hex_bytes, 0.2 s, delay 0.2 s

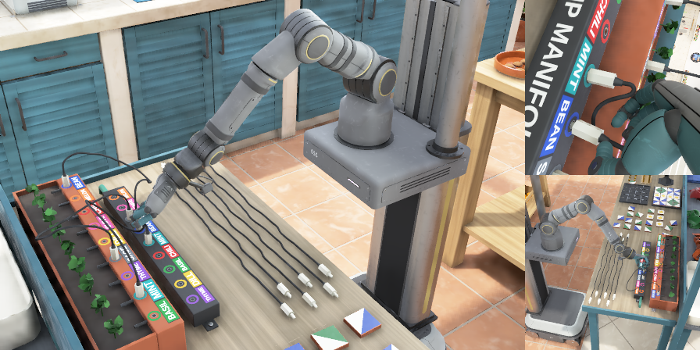R -274 771 1020, -76 63 15, -19 0 -98, 10, tips 14 24 90, 14 57 91, 6 36 62. Base. Camera 841, 0 54 84, 100 0 0

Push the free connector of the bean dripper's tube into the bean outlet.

7FB7FB80B800800800E7C8048178058017EE800800800800800800800
